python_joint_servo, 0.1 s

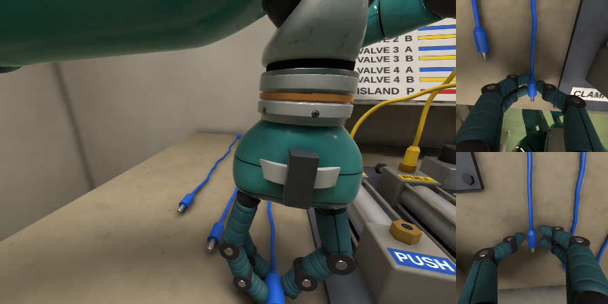R joints 97 67 -88 63 100 -70 -34, 619 -401 20, 7 -1 -100, 64 77 3, 24, tips 0 -21 145, 12 20 147, -12 20 146. L joints 99 8 -73 101 78 -98 164, 276 -130 28, -4 6 -100, -62 -78 -3, 8, tips 0 13 145, 12 -11 146, -12 -12 147. Torso joints 423. Base. Head -25 20. Camera 186 -39 197, 85 -40 -34, -42 -91 0
right.servo_j([1.686, 1.173, -1.539, 1.097, 1.747, -1.221, -0.600])
right.gripper.move(0.024)
right.move_thumb(0.000, -0.021, 0.145)
right.move_index(0.012, 0.020, 0.147)
right.move_middle(-0.012, 0.020, 0.146)
left.servo_j([1.720, 0.132, -1.283, 1.761, 1.368, -1.705, 2.859])
left.gripper.move(0.008)
left.move_thumb(0.000, 0.013, 0.145)
left.move_index(0.012, -0.011, 0.146)
left.move_middle(-0.012, -0.012, 0.147)
torso.move(0.423)
base.move(0.000, 0.000, 0.000)
head.move(-0.435, 0.348)

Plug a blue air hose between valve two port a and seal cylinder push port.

right.servo_j([1.681, 1.169, -1.537, 1.092, 1.746, -1.216, -0.603])
right.move_thumb(0.000, -0.021, 0.146)
right.move_index(0.012, 0.021, 0.146)
right.move_middle(-0.012, 0.021, 0.146)
left.gripper.move(0.000)
left.move_thumb(0.000, -0.007, 0.135)
left.move_index(0.012, 0.006, 0.139)
left.move_middle(-0.012, 0.006, 0.139)
head.move(-0.435, 0.347)
